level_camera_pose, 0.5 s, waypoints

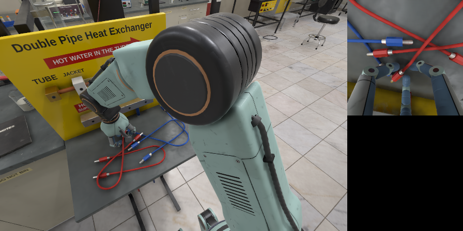R -213 523 373, -3 99 15, -97 1 -25, 25, tips 0 -22 146, 18 7 145, -15 12 145. Base. Head -31 46. Camera 1462, 0 72 69, 100 0 0
R447631343497599515403501475025t500500500i500500500m500500500 B500500500 E500500

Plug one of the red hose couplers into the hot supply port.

R447620343497599515403501475038t500496501i505506502m492503501
